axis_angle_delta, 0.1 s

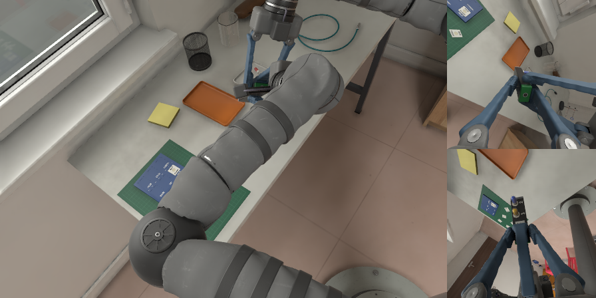R 633 103 227, -19 47 -86, -40 -84 -37, 34. L 631 112 210, 70 -1 -71, 59 -55 59, 19. Camera 195 387 807, 50 -18 -85, -52 -84 -12

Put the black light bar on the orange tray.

right position: 0.0 0.0 0.0; rotation: -0.21 -0.94 -0.28 0.1; gripper: 0.0
left position: 0.0 0.0 0.1; rotation: -0.42 -0.91 -0.01 0.1; gripper: 4.6
